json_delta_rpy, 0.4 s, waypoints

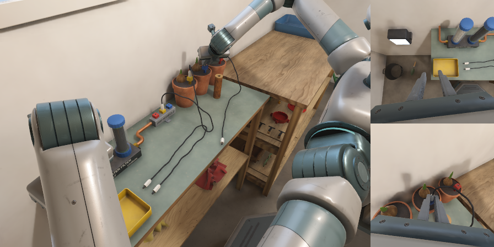R 690 -257 181, 56 -48 -68, -65 -76 1, 13. L 454 566 249, 31 4 -95, 14 -99 0, 39. Base. Camera 123 639 691, 47 -60 -65, -79 -61 0

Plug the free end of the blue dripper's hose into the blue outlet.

{"right": {"position": {"x": -1.2, "y": 1.6, "z": 2.0}, "rotation": {"roll": 0.0, "pitch": -0.1, "yaw": 0.1}, "grip": 0.22}, "left": {"position": {"x": -0.9, "y": 0.2, "z": 0.4}, "grip": 0.30}, "base": {"forward": -0.8, "left": -0.3, "turn_left": 0.0}}
